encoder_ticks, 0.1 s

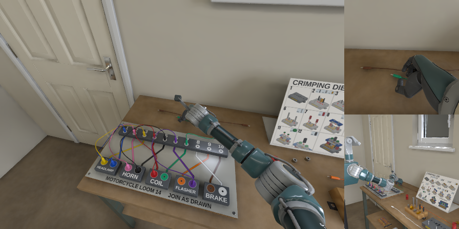R joints 57 12 -68 73 23 -55 92, 691 104 875, 17 51 -84, 95 -31 0, 12, tips 17 28 106, 18 66 108, 6 44 74, -10 40 66, -22 39 60. Torso joints 704. Base. Camera 134 18 1430, 70 18 -69, 24 -97 0
2698,2190,1280,2877,2313,1420,3095,12,17,28,106,18,66,108,6,44,74,-10,40,66,-22,39,60,704,0,0,2048

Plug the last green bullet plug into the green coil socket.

2694,2166,1275,2818,2318,1474,3068,11,17,28,106,18,66,108,6,44,74,-10,40,66,-21,39,59,704,0,0,2048
